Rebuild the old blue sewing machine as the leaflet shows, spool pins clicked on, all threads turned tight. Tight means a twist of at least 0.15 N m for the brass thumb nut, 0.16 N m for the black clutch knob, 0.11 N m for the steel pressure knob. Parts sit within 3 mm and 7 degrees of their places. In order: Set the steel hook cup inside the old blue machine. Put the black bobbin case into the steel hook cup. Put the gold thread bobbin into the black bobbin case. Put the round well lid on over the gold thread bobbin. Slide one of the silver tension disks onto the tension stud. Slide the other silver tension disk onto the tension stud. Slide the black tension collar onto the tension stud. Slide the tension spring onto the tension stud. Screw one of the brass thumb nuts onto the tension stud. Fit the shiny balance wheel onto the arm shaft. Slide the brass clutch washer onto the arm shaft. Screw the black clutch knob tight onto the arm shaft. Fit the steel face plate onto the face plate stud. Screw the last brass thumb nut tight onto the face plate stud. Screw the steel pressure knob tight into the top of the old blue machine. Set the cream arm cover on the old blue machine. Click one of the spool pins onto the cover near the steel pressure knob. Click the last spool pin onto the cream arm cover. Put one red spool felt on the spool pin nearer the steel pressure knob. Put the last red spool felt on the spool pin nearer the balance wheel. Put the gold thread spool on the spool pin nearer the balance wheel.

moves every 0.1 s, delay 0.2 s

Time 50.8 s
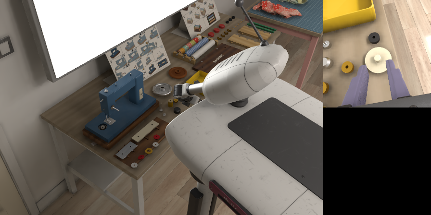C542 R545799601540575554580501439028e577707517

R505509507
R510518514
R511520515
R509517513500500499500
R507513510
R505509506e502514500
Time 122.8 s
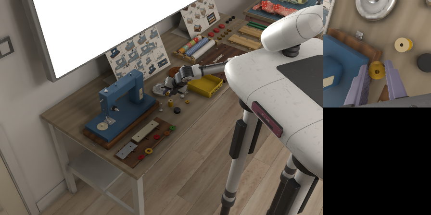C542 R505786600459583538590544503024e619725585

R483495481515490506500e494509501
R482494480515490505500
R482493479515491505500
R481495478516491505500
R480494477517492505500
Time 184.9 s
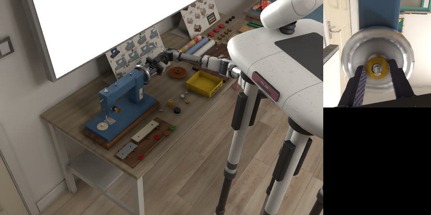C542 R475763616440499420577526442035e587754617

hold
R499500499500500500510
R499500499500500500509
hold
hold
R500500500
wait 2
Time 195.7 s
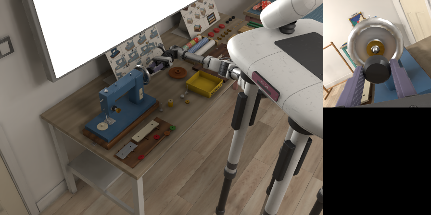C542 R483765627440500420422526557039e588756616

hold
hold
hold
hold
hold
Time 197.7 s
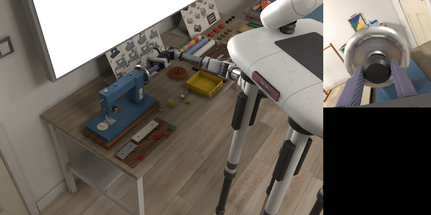C542 R477762619440500420423526558039e587757616

hold
hold
hold
R499500499
hold
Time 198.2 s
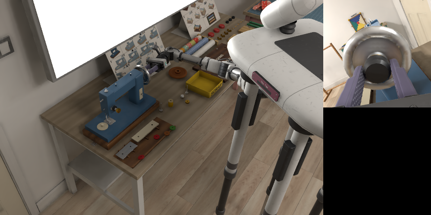C542 R476763618441500420422526557039e587757616

hold
hold
R500500500
R500500500498500497500
R500500500487500483500
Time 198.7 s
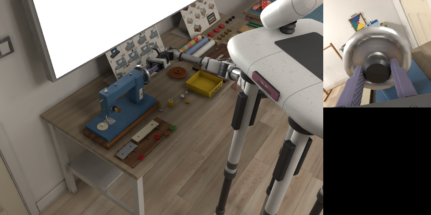C542 R476763618441500420422526557039e587757616

R500500500476500468500e502489506
R500500500470500460500
R500500500469500459500
R500500500469500459500
R499500500469500459500
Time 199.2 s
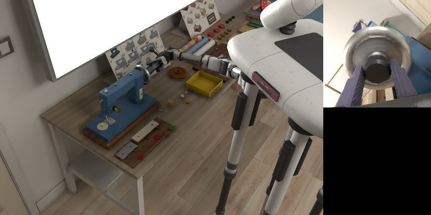C542 R476763618441499420442569543039e587754617

R499500500469500459500
R500500500469500459500e500484505
R500500500469500459500
R499500500469500459500
R499500500469499458500
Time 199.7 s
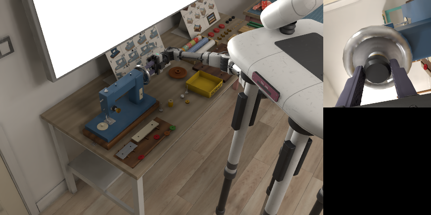C542 R476762618440499420511599490039e588747620

R499500500469500458500
R499500500469500459500
R500501500470500459500e496483503
R500501500470500459500
R500501500469500458500
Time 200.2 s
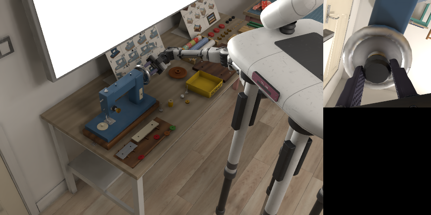C542 R476762618440499420575536444039e586738622

R500501500469500458500
R500501500469499459500
R500501500469499459500e491485500
R500501500469499458500
R500501500469499458500
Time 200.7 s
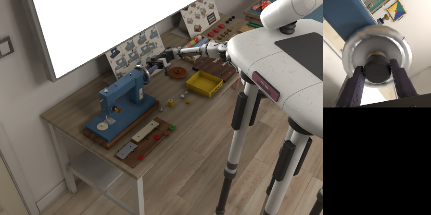C542 R476762618440499420571452448039e584732622

R500501500470499459500
R500501500470500459500
R500501500471500461500
R500501500482500475500
R500500500494500491500
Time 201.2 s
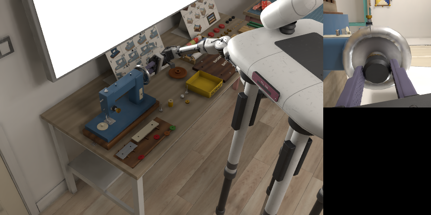C542 R476762618440499420510401494039e581725622

hold
hold
R500500500500500500500
hold
R500501500500500500510
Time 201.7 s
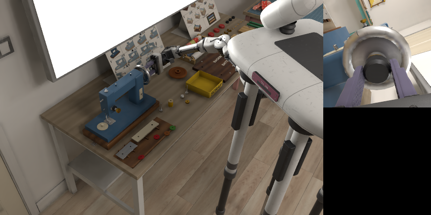C542 R476762618440499420488401510039e580724622

R500501500500500500509
hold
hold
hold
R500499500
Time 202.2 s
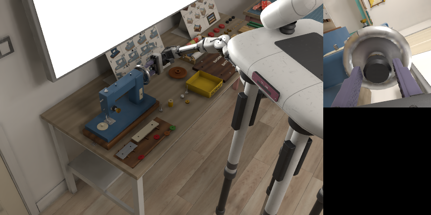C542 R476763618440499420488401510048e580724622

hold
R501500501
R501500501507500510500e499500500
R501500501520500527500
R500500500530500540500
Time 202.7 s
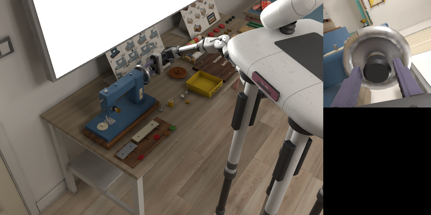C542 R476763618440499420488401510048e580724622

R500500500533500544500
R500500500533500544500
R500500500533500544500e506511500
R500500500534500544500
R500500500534500544500
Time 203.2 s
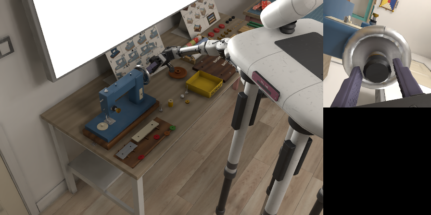C542 R476763618440499420551422463048e583729622

R500500500533500544500
R500500500533500544500
R500500501533500545500e504514498
R500500501533500545500
R500500500533500544500
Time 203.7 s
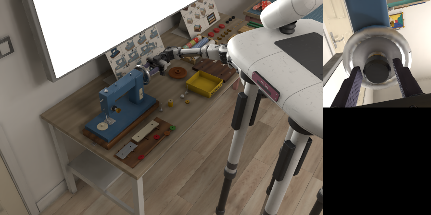C542 R476762618441500420578524442048e586738622

R500500500533500544500
R500500499533500544500
R500500499533500544500e502513497
R500500500533500544500
R500500500533500544500
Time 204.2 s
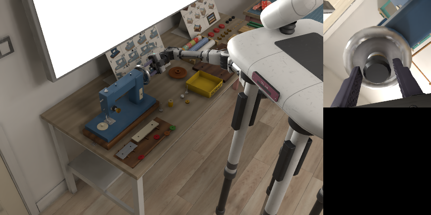C542 R476763619441500420531592477048e587745620

R500500500533500544500
R500500500533500545500
R500500500533500545500
R500500500533500544500e498511495
R500500500533500544500
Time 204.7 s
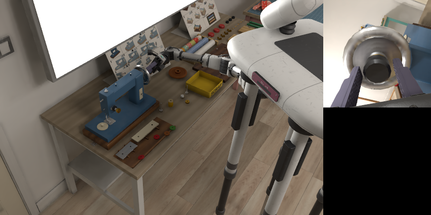C542 R476762619440500420452581535048e588753618

R500500500533500544500
R500500500533500544500
R500500500533500544500
R500500500533500544500
R500500500533500544500e496507496
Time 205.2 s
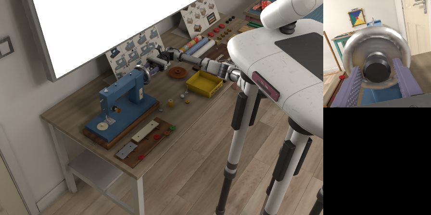C542 R476762619440500420420491559048e586760615

R500500499533499544500
R500500500534500545500
R500500500526500535500
R500500500513500517500
hold
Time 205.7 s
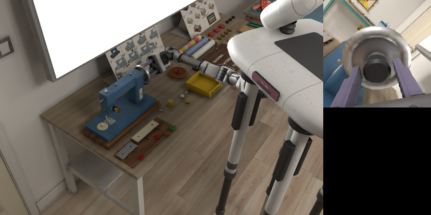C542 R476763619440500420465410526048e584764611

hold
hold
R500500500499500500495
hold
hold
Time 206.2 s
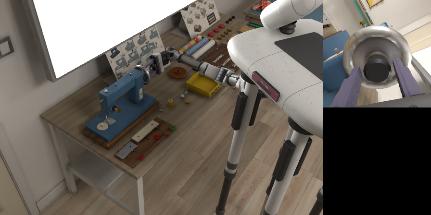C542 R476763619440500420480403516048e584765611

hold
hold
R500500500500500500495
hold
R500500500501500500495
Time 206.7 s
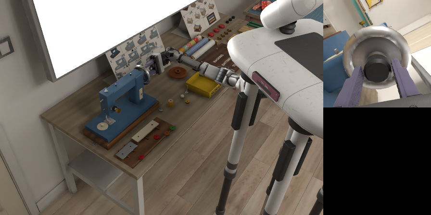C542 R476763619440499420480403516043e584765611

hold
hold
R500500500498500497500
R500500500487500483500
R500500500475500466500
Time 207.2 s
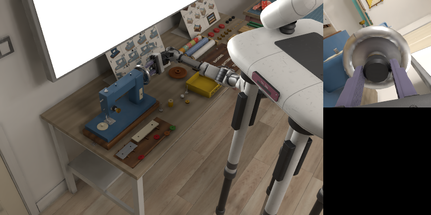C542 R476762619440499420480403516039e584765611

R500500500469500458500
R500500500467500456500e504490507
R500500500467500456500
R500500500467500456500
R500500500467500456500e503488507
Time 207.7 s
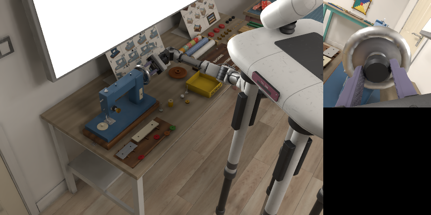C542 R476762619440499420434445550039e585762613

R500500500467500455500
R500500500466500455500
R500500500466500456500
R499500500467500456500e501484507
R499500500467499456500
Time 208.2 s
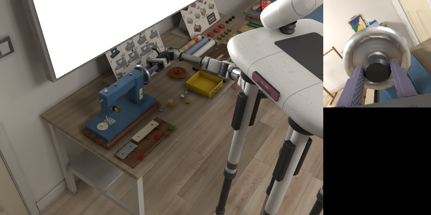C542 R476763618440499420427543554039e587756616

R499500500467499456500
R499500500467500455500
R499500500467500455500
R499500500467500456500
R499500500467500456500e499483504
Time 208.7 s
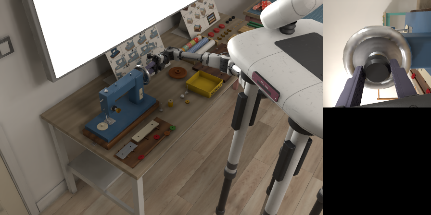C542 R476762618441499419492600505039e588749619

R499500500467500455500
R499500500467500455500
R499501500467500455500
R499501500467500455500
R499501500467500456500e495482502
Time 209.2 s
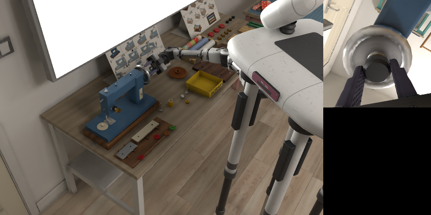C542 R476762618441499420564560452039e587741621

R499501500468500456500
R499501499467499455500
R499501499467499455500
R500501499467500455500
R500501499467500456500
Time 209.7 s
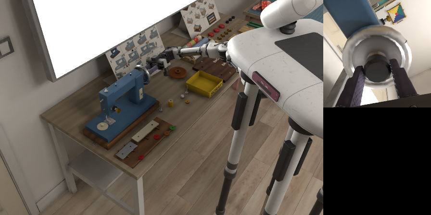C542 R476762618440499420574462445039e584732622

R500501499467499456500e489486499
R500501499467499455500
R499501499468499457500
R500500499479500472500
hold
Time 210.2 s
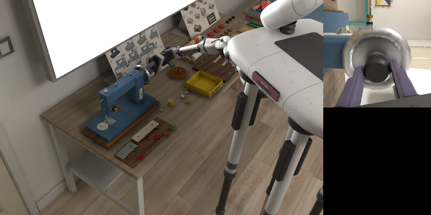C542 R476762618440499420512401492039e581725622

hold
hold
hold
hold
R500500500500500500510
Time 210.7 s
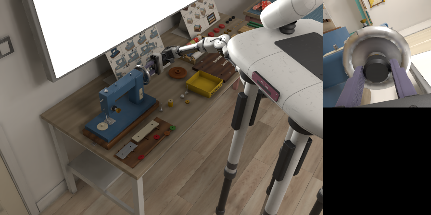C542 R476762618440499420488401510039e580723622

R500500500500500500509
hold
hold
hold
hold
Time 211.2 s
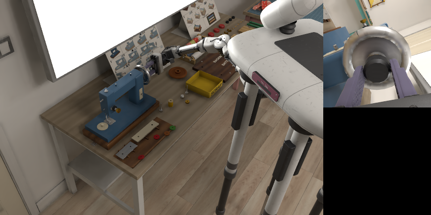C542 R476762618440499420488401510041e580723622

R500500500507500509500
R500500500520500527500
R500501500530500540500e505510501
R500500500533500544500
R500500500534500544500
